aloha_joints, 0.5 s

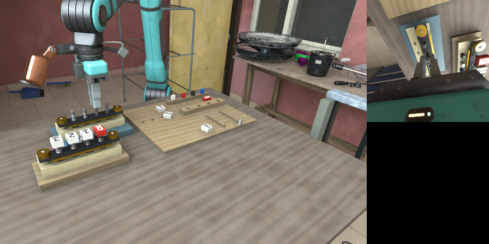R joints 59 11 93 0 76 45, 419 -606 101, 0 0 -100, 97 -26 0, 12. Camera 1017 -971 402, -55 69 -47, 77 64 5
[1.037, 0.192, 1.621, 0.001, 1.328, 0.793, 0.11]

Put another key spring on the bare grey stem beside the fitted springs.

[1.037, 0.195, 1.644, 0.001, 1.301, 0.793, 0.09]
